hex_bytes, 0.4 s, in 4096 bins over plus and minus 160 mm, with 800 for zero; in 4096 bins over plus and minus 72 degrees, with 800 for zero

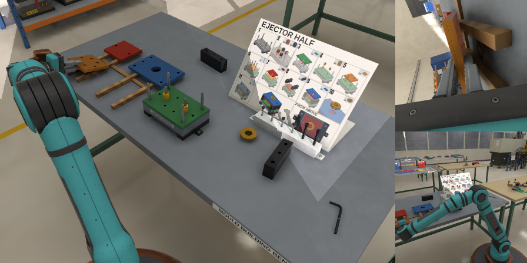R -476 744 1167, 67 26 70, -18 97 -19, 12. Base. Camera 793, 0 69 72, 100 -1 0

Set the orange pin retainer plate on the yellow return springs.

BA26227DB8538017FCFFF800800800
